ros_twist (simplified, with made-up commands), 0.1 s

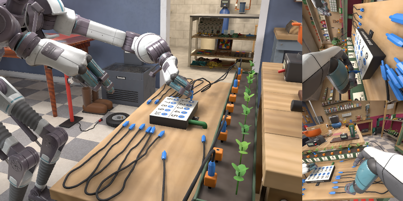R 704 -299 195, 17 62 -76, 97 -25 1, 50, tips 22 10 153, 21 106 155, 9 54 92. L 885 66 69, 83 0 -56, -9 99 -12, 0, tips 25 -42 133, 27 -68 136, 9 -56 79. Base. Camera 1084 -857 409, -35 86 -37, 93 37 0

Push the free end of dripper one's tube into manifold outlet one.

right_twist: {linear: {x: 0.000, y: 0.000, z: 0.000}, angular: {x: 0.00, y: 0.00, z: 0.00}}
right_gripper: {position: 0.050}
right_thumb: {thumb_x: 0.000, thumb_y: 0.000, thumb_z: 0.000}
right_index: {index_x: 0.000, index_y: 0.000, index_z: 0.000}
right_middle: {middle_x: 0.000, middle_y: 0.000, middle_z: 0.000}
left_twist: {linear: {x: -0.003, y: -0.002, z: -0.020}, angular: {x: 0.00, y: 0.00, z: 0.00}}
left_gripper: {position: 0.000}
left_thumb: {thumb_x: 0.000, thumb_y: 0.000, thumb_z: 0.000}
left_index: {index_x: 0.000, index_y: 0.000, index_z: 0.000}
left_middle: {middle_x: 0.000, middle_y: 0.000, middle_z: 0.000}
cmd_vel: {linear: {x: 0.000, y: 0.000}, angular: {z: 0.00}}
